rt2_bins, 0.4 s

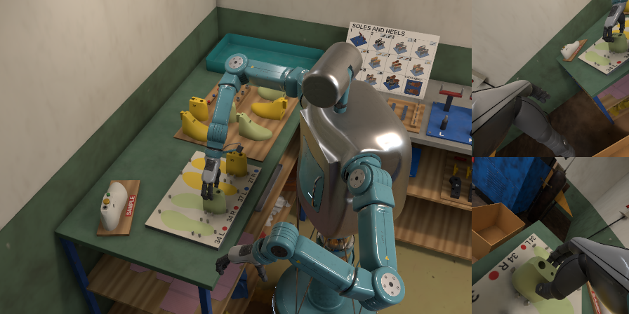R 445 -148 911, -1 0 -100, 59 81 0, 42, tips 15 18 125, 21 75 126, 4 75 125. L 450 350 1099, 0 0 -100, -87 50 0, 96, tips 15 12 123, 21 -106 124, 4 -106 125. Base. Camera 619 1122 2246, -15 -72 -67, -97 23 -3

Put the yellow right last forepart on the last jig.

0 128 127 163 128 128 126 144 128 128 128 128 128 128 128 128 128 128 128 128 128 128 128 0 128 128 128 128 128 128 128 128 128 128 128 128
